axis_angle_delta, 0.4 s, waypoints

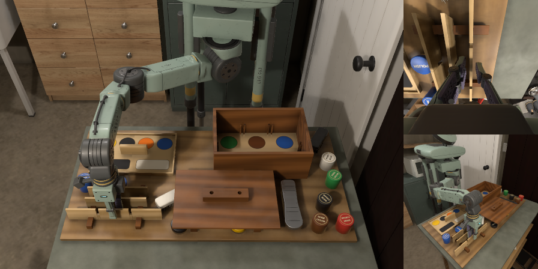R 817 -233 62, 0 0 -100, 99 14 0, 21. Base. Camera 1466 131 1097, -68 -11 -72, -15 99 -1

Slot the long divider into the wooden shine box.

position: 0.0 0.0 -0.8; rotation: 0.05 -0.87 -0.49 0.1; gripper: 0.0
base: 0.0 0.0 0.0
